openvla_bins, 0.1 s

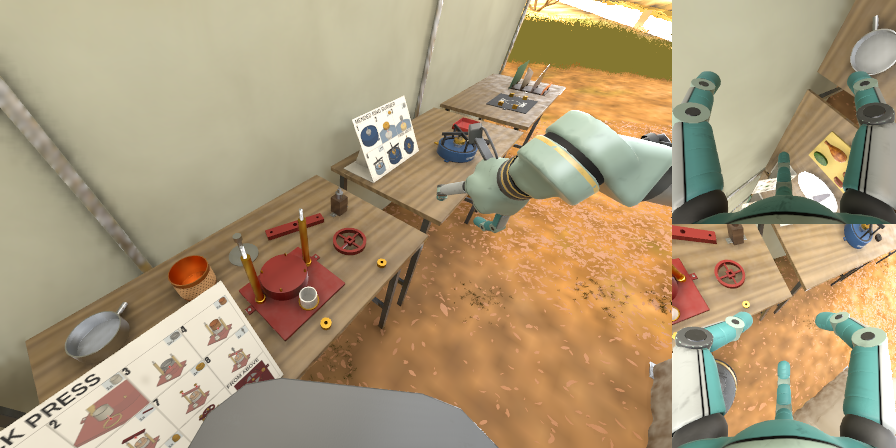R 255 -50 508, 5 7 100, 99 9 -6, 80, tips 0 -48 147, 41 24 147, -41 24 147. L -668 63 378, -61 26 75, 79 20 57, 142, tips 0 82 147, 71 -41 147, -71 -41 147. Base. Head 6 44. Camera 736, 0 -72 -69

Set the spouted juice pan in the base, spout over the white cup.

128 128 128 128 128 128 143 128 128 128 128 128 128 128 128 128 128 128 128 128 128 128 255 128 128 128 128 128 128 128 128 128 130 130 122 128 128
